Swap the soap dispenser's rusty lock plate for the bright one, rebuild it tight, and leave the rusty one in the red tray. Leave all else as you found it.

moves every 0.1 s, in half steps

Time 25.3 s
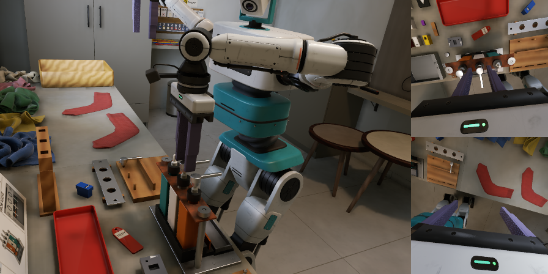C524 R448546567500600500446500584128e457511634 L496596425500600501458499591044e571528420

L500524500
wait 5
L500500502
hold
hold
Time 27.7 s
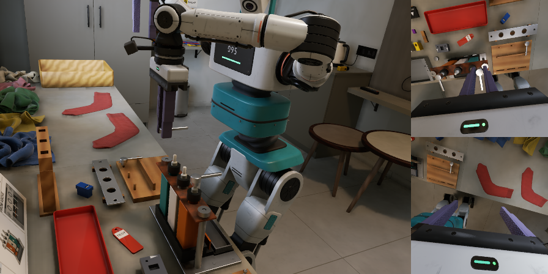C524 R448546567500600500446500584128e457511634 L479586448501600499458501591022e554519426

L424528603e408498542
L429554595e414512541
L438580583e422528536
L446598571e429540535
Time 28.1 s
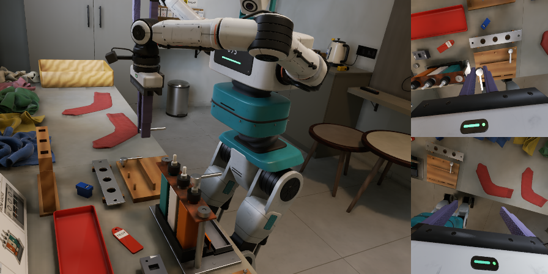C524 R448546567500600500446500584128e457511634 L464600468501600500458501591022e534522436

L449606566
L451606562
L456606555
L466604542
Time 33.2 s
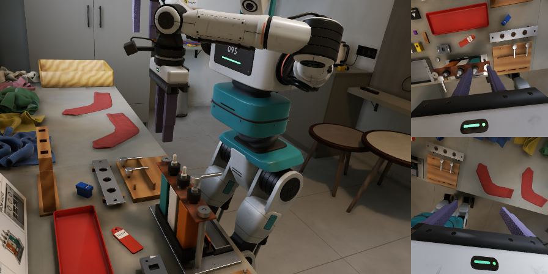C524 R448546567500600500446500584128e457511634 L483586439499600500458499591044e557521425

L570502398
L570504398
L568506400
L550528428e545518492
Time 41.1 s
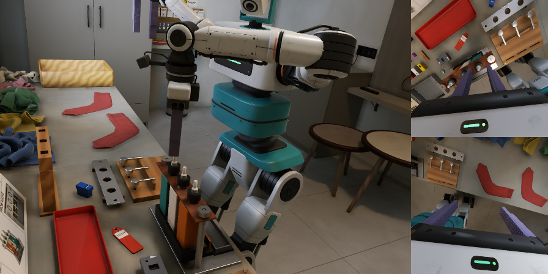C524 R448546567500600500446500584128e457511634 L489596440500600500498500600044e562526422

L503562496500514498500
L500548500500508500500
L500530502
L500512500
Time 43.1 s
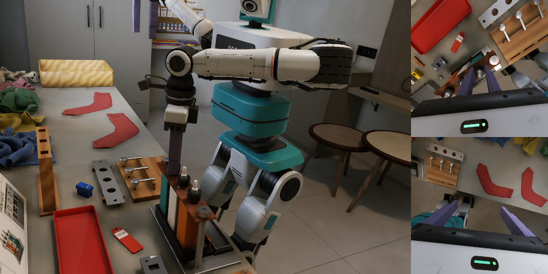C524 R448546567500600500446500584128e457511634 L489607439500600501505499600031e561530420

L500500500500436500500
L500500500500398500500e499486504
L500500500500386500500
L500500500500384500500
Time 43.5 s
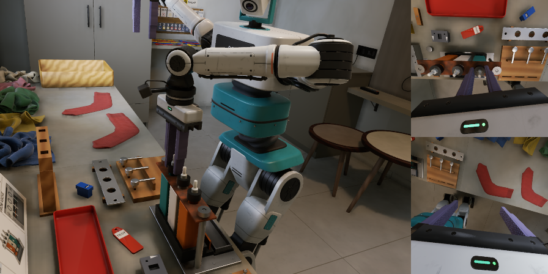C524 R448546567500600500446500584128e457511634 L489607439500600500434500575031e561528421

L500500500500384500500e499486504
L500500500502384500500
L500500500502384500500
L500500500502384500500e499488504
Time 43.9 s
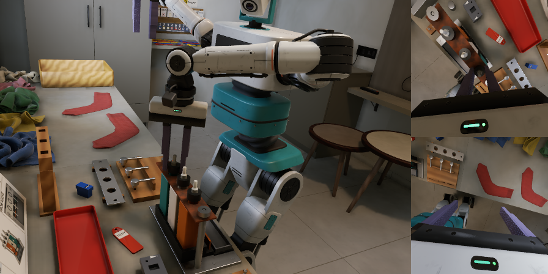C524 R448546567500600500446500584128e457511634 L489607439500600500400500496031e561526422

L500500500502384500500
L500500502502384500500
L500500502502384500500e497486506
L500500502502384500500
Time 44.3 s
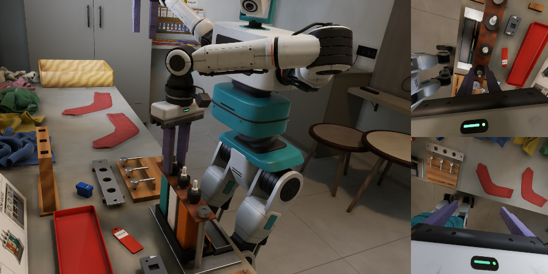C524 R448546567500600500446500584128e457511634 L489606439500600500440500420031e561523423

L500500500502384500500
L500500500502384500500e499484506
L502500502502384500500
L500500502500384500500e502502498
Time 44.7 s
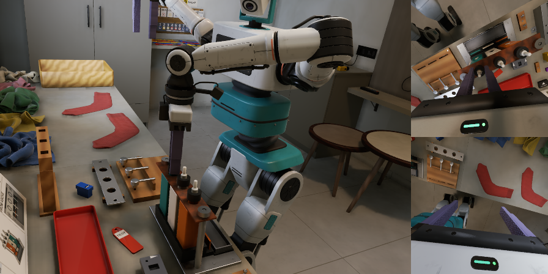C524 R448546567500600500446500584128e457511634 L489606439500600500525500403031e560520424

L500500502500384500500
L500500500502384502500
L500500500502384502500e504502499
L500500502502384500500
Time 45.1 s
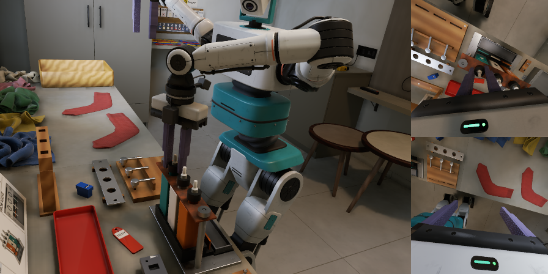C524 R448546567500600500446500584128e457511634 L489606439500600500591500458031e560520424

L500500502502384500500
L500500502500384500500e503508496
L500500502500384500500
L500500500502384502500
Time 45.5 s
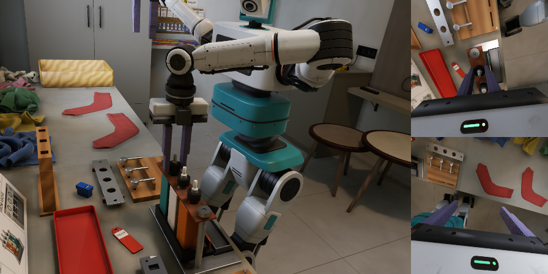C524 R448546567500600500446500584128e457511634 L489606439500600500590500544031e560521424

L500500500502384500500
L498500500502402500500e495482509
L498500500500448500500
L500500500500484500500
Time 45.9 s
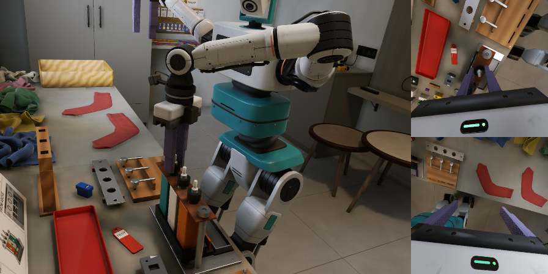C524 R448546567500600500446500584128e457511634 L489606439500600500552500586031e560517425

hold
hold
L500500500500502500510
hold
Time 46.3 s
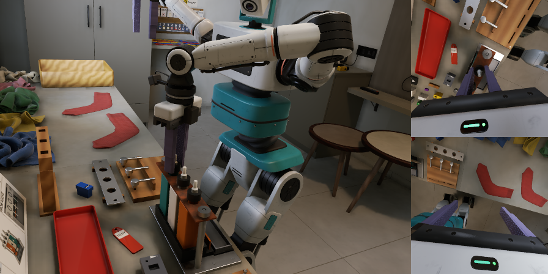C524 R448546567500600500446500584128e457511634 L489606439500600500552500585031e560517425

L500500500500500500500
hold
L500500500500518500500
L500500500500562500500
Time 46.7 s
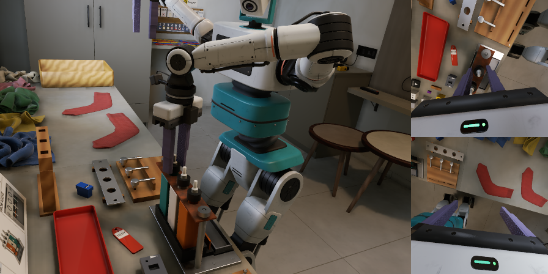C524 R448546567500600500446500584128e457511634 L489606439500600500562500578041e560518425

L500502500500596500500
L500502500500608500500
L500500500500612500500
L500500500500612500500e503510494
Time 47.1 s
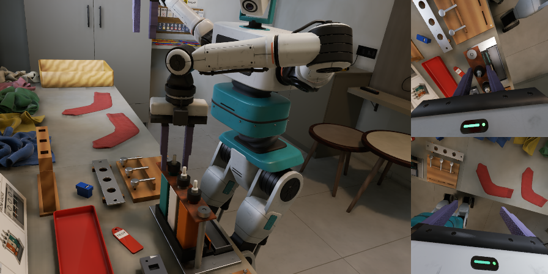C524 R448546567500600500446500584128e457511634 L489606440500600500600499507041e560522423

L500500500500612502500
L500500500500612502500
L500500500498610500500
L500500500498610500500e498508498
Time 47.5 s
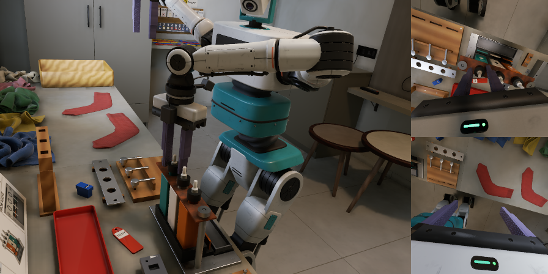C524 R448546567500600500446500584128e457511634 L489606439500600500578500437041e561525422

L500500500500612500500
L500500500500612500500
L500500500500612500500
L500500500500612500500e502506498
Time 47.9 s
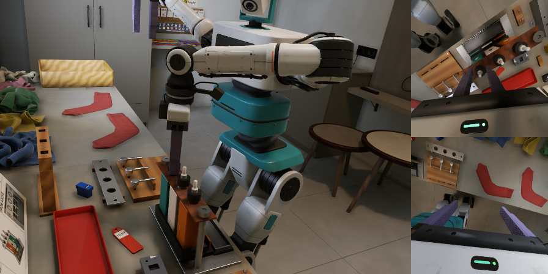C524 R448546567500600500446500584128e457511634 L489606440500600500503500400041e561528421

L500500500500610500500
L500500500500610500500
L500500498498612500500
L498500500498612500500e500506498
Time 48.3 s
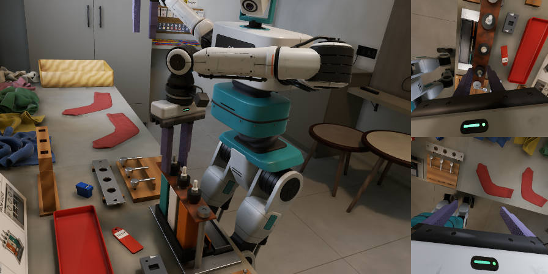C524 R448546567500600500446500584128e457511634 L489606439500600500420500440041e562530421

L500500502500612500500
L500500500500612500500
L500500498500612500500e502506498
L500500500500610500500
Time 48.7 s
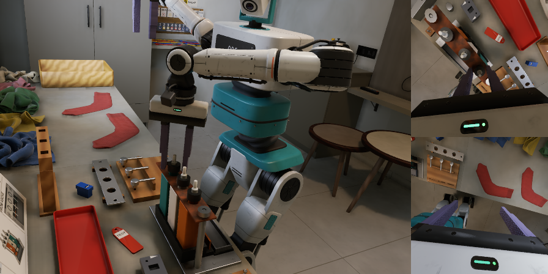C524 R448546567500600500446500584128e457511634 L489606439500600500401500511041e562531420

L500500500498592500500
L500500500498550500500
L500500500
hold
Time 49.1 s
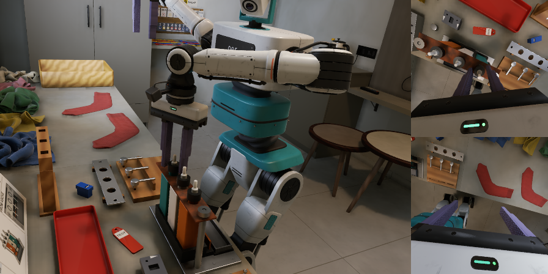C524 R448546567500600500446500584128e457511634 L489606439500600500414500552041e562532420

hold
L500500500500500500460
hold
hold
hold
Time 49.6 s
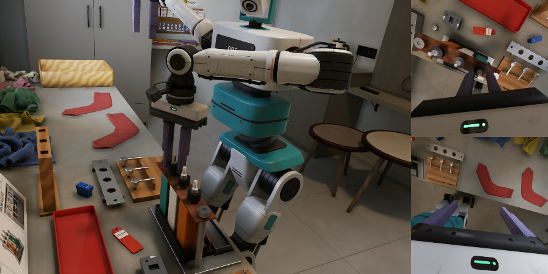C524 R448546567500600500446500584128e457511634 L489606439500600500414500552031e562532420

hold
hold
L500500500500482500500
L500500500500438500500
L500500500502404500500e497488504
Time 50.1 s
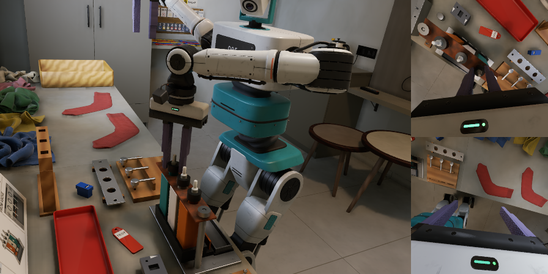C524 R448546567500600500446500584128e457511634 L489606439500600500403500522031e562532420

L500500500502392500500
L500500500502390500500
L500500502502388500500
L500500502502388500500e497488504
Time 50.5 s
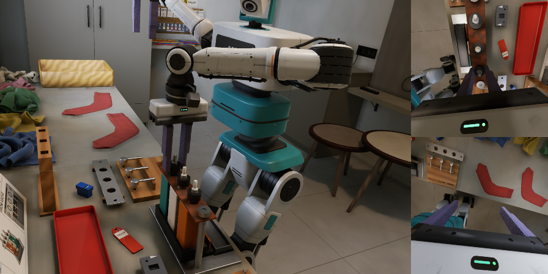C524 R448546567500600500446500584128e457511634 L489606439500600500413500451031e561530421

L500500502502390500500
L500500502502388500500
L500500500502388500500e497488504
L500500500502390500500
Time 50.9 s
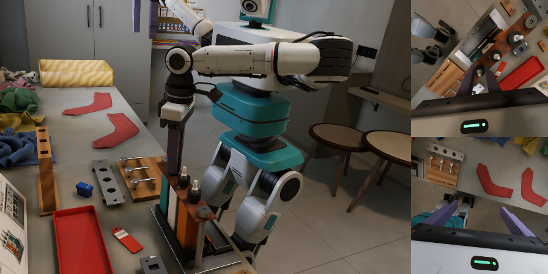C524 R448546567500600500446500584128e457511634 L489606439500600500490500400031e561527421

L500500502502388500500
L500500502502388500500
L500500502502390502500e501486504
L500500502502390502500
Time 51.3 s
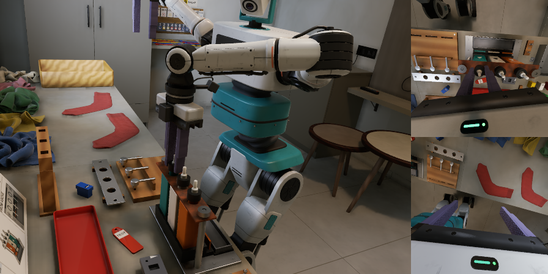C524 R448546567500600500446500584128e457511634 L489606439500600500569499427031e561525422

L500500502502388500500
L500500502502388500500
L500500500502388500500e499484506
L500500500502390500500
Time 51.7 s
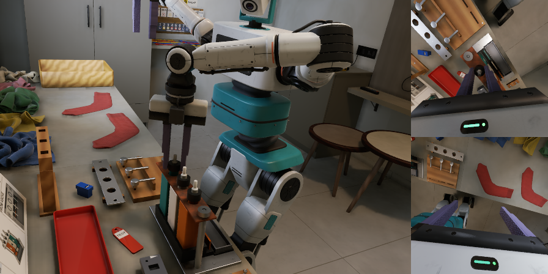C524 R448546567500600500446500584128e457511634 L489606439500600500600500504031e561522423

L500500502500390500500
L500500502500388500500
L500500500500388502500e499482508
L500500500502406502500
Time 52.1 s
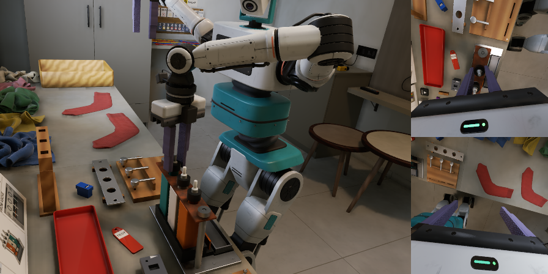C524 R448546567500600500446500584128e457511634 L489605439500600500564500577031e560518425

L498502500502450500500
L498502500500486500500
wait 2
L500500500500500500510
hold
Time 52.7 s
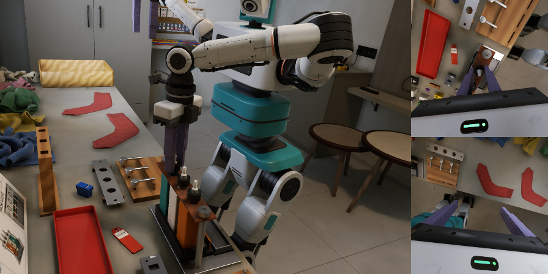C524 R448546567500600500446500584128e457511634 L489605439501600500553500585031e560518425

hold
hold
L500500500500518502500
L500500500500562500500
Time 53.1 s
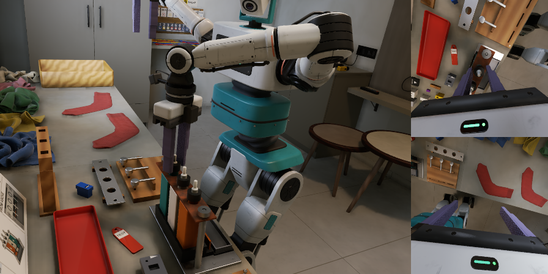C524 R448546567500600500446500584128e457511634 L489605439500600500557500582041e560518425

L500500500500598500500
L500502500500610500500
L500500500500612500500e501510496
L500500500500612500500
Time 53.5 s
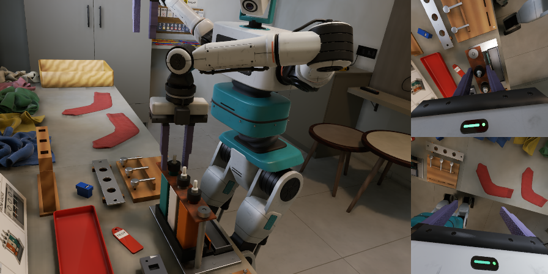C524 R448546567500600500446500584128e457511634 L489606440500600500599500516041e561521423

L500500500498612500500
L500500498498610500500
L500500500500610500500
L500500500500612500500e503508496
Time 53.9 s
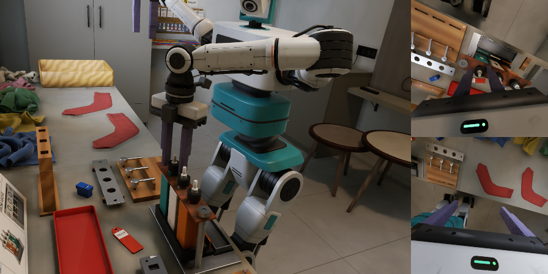C524 R448546567500600500446500584128e457511634 L489606440500600500577500436041e561525422

L500500500500612500500
L500500500500612500500
L500500500500612500500
L500500500500610500500e500508498
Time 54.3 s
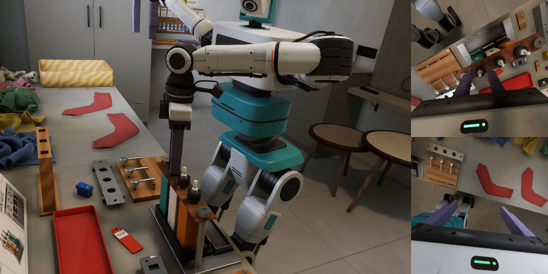C524 R448546567500600500446500584128e457511634 L489605439500600500502500400041e561527421

L500500500500610500500
L500500500500612500500
L500500500500612500500e500508498
L500500500500612500500
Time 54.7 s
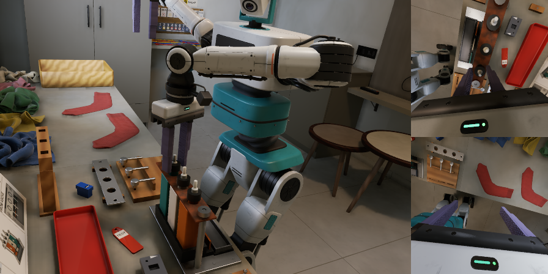C524 R448546567500600500446500584128e457511634 L489606439500600500426500433041e562529421

L500500500500612500500
L500502498498610500500e500506498
L500500500500610500500
L500500502500612500500
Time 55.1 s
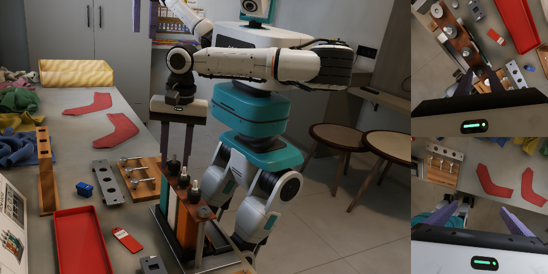C524 R448546567500600500446500584128e457511634 L489605440500600500401500512041e562531420

L500500500500594500500
L500500498498550500500
hold
hold
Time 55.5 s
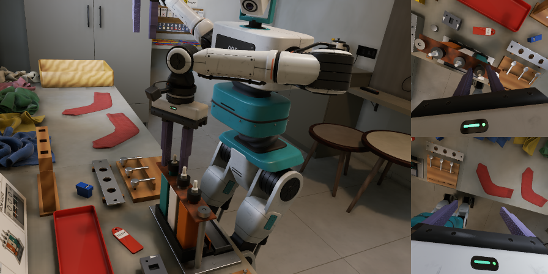C524 R448546567500600500446500584128e457511634 L489606439500600500415500553041e562533420

L500500502500500500460
hold
hold
hold
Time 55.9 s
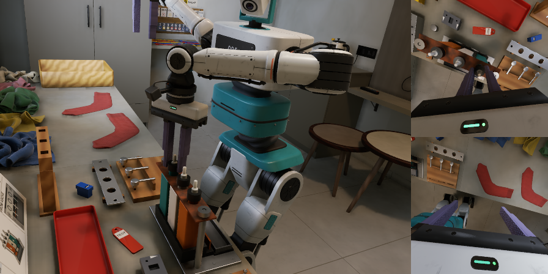C524 R448546567500600500446500584128e457511634 L489606440500600500415500553031e562533420

L500500500500496500500
L500500500502460500500e500492502
L500498500502416500500
L500498500500394500500
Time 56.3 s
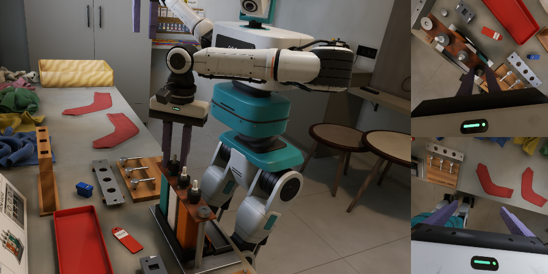C524 R448546567500600500446500584128e457511634 L489606439500600500401500513031e562532420

L500500500500390500500e496490503
L500500500502390500500
L500500500502388500500
L500500500502388500500e499488504
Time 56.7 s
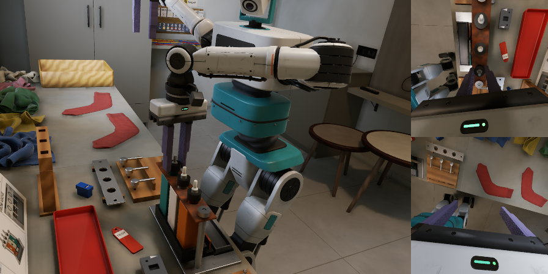C524 R448546567500600500446500584128e457511634 L489605439500600500425500434031e561530421

L500500500502388500500
L500500502500388500500
L500500502500388500500
L500500502502388500500e504486503
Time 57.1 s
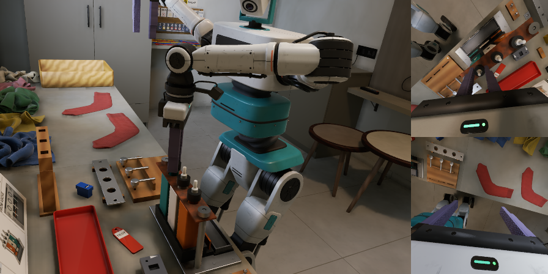C524 R448546567500600500446500584128e457511634 L489605439500600500501500400031e561528421

L500500500502388500500
L500500502502390500500
L500500502502390500500
L500500502502388500500e503484504
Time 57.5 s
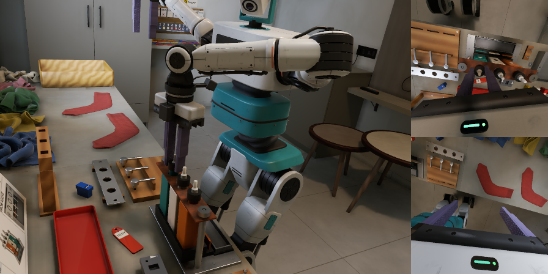C524 R448546567500600500446500584128e457511634 L489605439500600500576500435031e561525422

L500500502502388500500
L500500502500388500500
L500500502500388500500
L500500502502388502500e501484506
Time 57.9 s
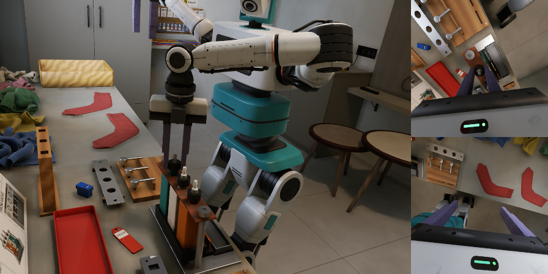C524 R448546567500600500446500584128e457511634 L489605439500600500599500515031e561522423

L500500502502388502500
L500500502500388500500
L498500502502392500500
L498500502502428500500
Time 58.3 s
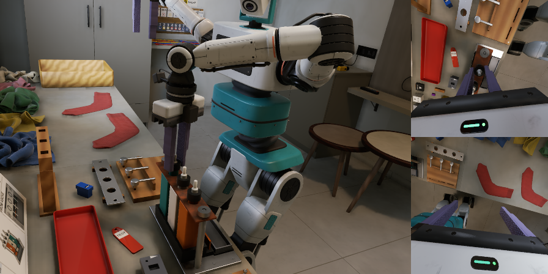C524 R448546567500600500446500584128e457511634 L489605439500600500558500582031e561518425

R500500500 L498500502500472500500
hold
hold
L500500502500502500510
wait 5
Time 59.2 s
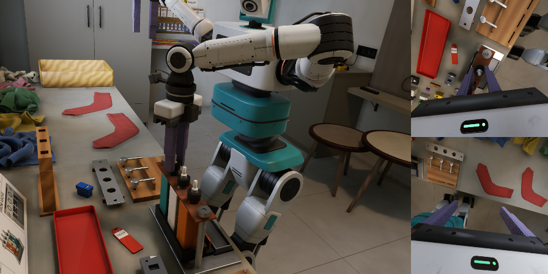C524 R448546567500600500446500584128e457511634 L489605439500600500553500585031e560518425

hold
hold
L498500500500504500500
L500500498500538500500
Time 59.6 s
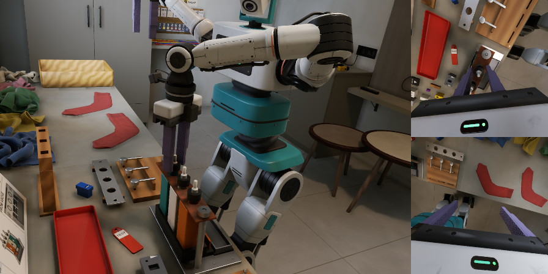C524 R448546567500600500446500584128e457511634 L489605440500600500554500584041e560518425

L502500498500582500500e505508495
L502500498500606500500
L500500498500612500500
L498500500500612500500
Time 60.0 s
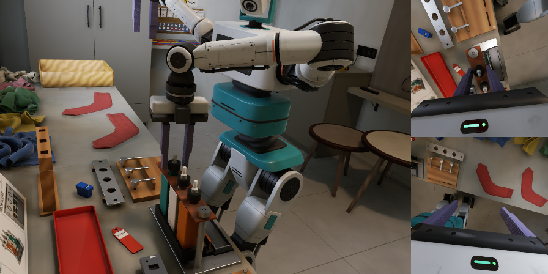C524 R448546567500600500446500584128e457511634 L489605439500600500599500516041e561521424

L498500500500612500500e501512496
L500500500500612500500
L500500500500610500500
L500500500500610502500
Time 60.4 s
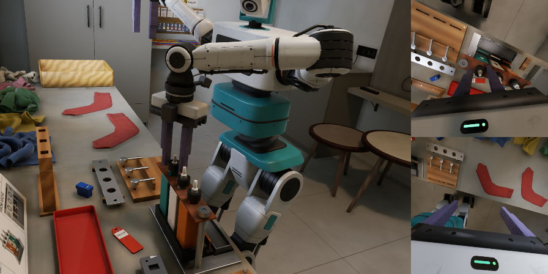C524 R448546567500600500446500584128e457511634 L489605440501600500583500445041e561524422

L500500500500612502500e503508496
L500500500500612500500
L500500500498612500500
L500502500498612500500
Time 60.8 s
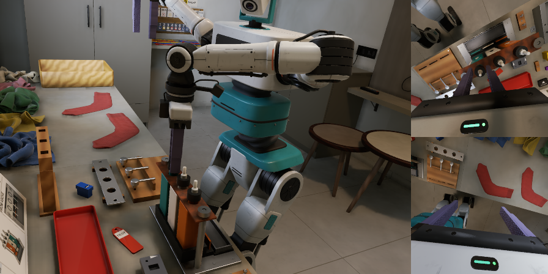C524 R448546567500600500446500584128e457511634 L489605439500600500502500400041e561527421

L500500500500612500500e500508498
L500500500500610500500
L498498500500610500500
L500500500500612500500
